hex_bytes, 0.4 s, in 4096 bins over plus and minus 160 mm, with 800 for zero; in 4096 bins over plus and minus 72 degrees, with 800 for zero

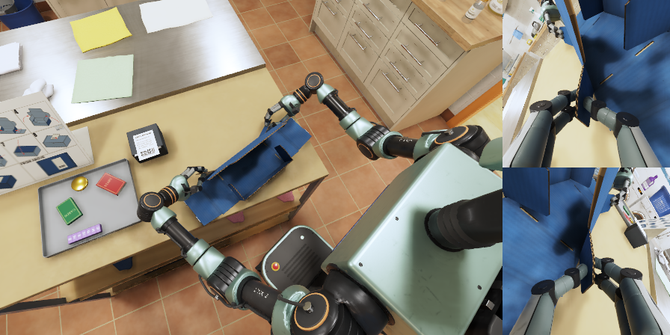R 89 848 576, -72 53 -45, -68 -67 30, 0, tips 0 -6 144, 12 11 147, -12 6 147. L -166 846 348, 53 52 67, 22 68 -70, 0, tips 0 3 144, 12 -12 148, -12 -9 147. Base. Camera 1780, 2 91 41, 100 -2 0

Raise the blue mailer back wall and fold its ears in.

84B7CF80D7D578867BFFF8008008008008168088007F27F184483F807824784979FFF800800800800800800800800800800800800
